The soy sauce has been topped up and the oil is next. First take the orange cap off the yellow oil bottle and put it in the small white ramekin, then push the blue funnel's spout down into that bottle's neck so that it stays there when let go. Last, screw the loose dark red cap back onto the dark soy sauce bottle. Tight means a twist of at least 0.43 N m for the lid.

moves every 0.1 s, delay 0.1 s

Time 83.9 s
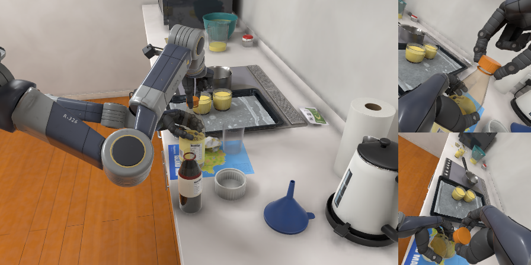C533 R496614465500600499507501600027t516526624i524568626m506568625r490540559l478541554e469594377 L496640462581541458453503412050t524482624i523417625m504417625r488417621l473422609e366619472

R499499500500459500500
R499499501500462500500t501523493i498489497m499490496r500501499l500500499
R499499500500477500500t500508498i499496499m500496499r500499500
Rt500499500i500501500m500501500r500500501l500500501
R499500499500500499500t500498500i500502500m501502500l500500501
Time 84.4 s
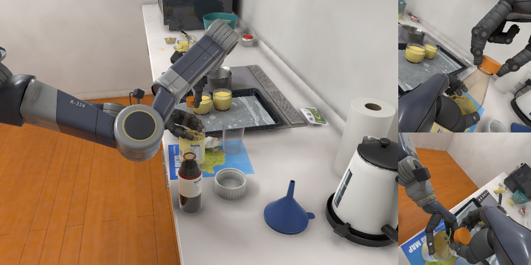C533 R496614465500600500450500587028t515525624i524568625m506568625r490541558l478541552e471590387 L497640462581541458453503412050t524482624i523417625m504417625r488417621l473422610e365619472

R500500499500502499500t500497500i500503500m500503500
R500500500500502500500t500497500i500504500m500504500
R499500500500505500500t500495500i500505500m500506500r500500502l500500502
R499500500500521500500m500504500r500500504l501498503e497506484
R500500500500538500500t500498500l501498503
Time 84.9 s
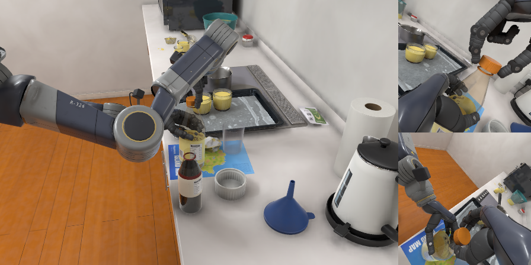C533 R496614465500600500457501590040t515519624i524574625m506575625r490541560l478541554e470591383 L497640462581541458453503412050t524482624i523417625m504417625r488417621l473422610e366619472

R499500499500545500500r500501503l500500503
R499499500500546499500r500500502l500500503
R499499501500546499500r500500502l500500502e496503486
R499500501501546500500
R499500500501546500500r500499501l501500501
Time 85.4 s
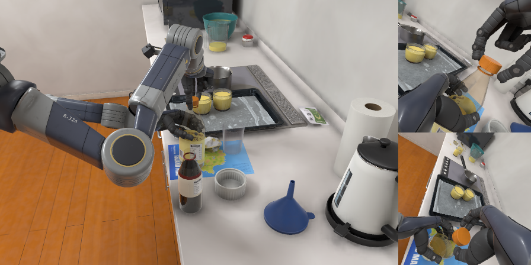C533 R496614465501600499540501591042t515518624i524576625m506575625r490541564l478540558e467595374 L496640462581541458453503412050t524482624i523417625m504417625r488417621l473422609e366619472

R499500500500546500500t500504500i500496500m500496500r500499502
R499499501500547500500t500507500i500492500m500492500e508491524
R500499501500544500500t500508499i499496499m500497499r499500500
R500499500500528500500t500501500i500497500m500498500r499500500
R499500500499511500500t501503500i500498500m500498500
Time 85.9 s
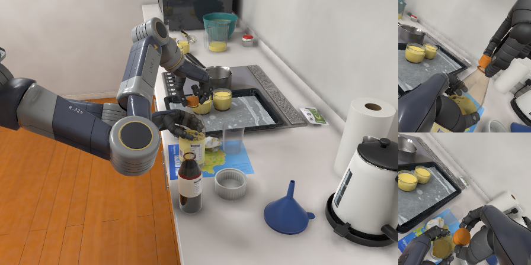C533 R496613465500600500595500532032t514523624i524570625m506570625r490540566l479540559e470593384 L497640462581541458453503412050t525482624i523417625m504417625r488417621l473422610e366619472

R500500499499504500500t502515497i499491499m500492499r500500498l500500498
Rt502522494i498489497m499490496r501500497
R499500500500502500500t502518495i499492498m500493497l501500497
R499500501500500500500t502520494i499491497m500492497r500500497
R499500501499484500500r500500497l501501498e499499488
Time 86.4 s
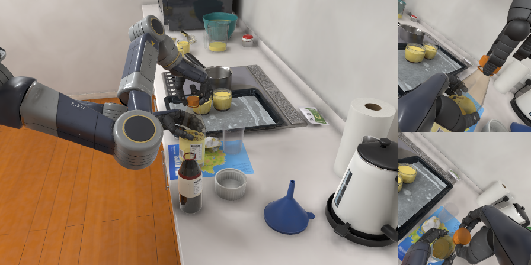C533 R496614465501600500597499525028t514525624i524568625m506568624r490540563l479540557e470593385 L497640462581541458453503412050t525482624i523417625m504417625r488417621l473422610e366619472

R500499500499468500500r500500497l500500498
R500499498500461501500t503522493i498489497m499491497r500500497l500500498
R500499499501459501500t503525492i498487497m499489496l500500498
R499498500501459500500t503528490i498485496m500488495r500501497l500501498e495503484
R499498501501459500500l500501498
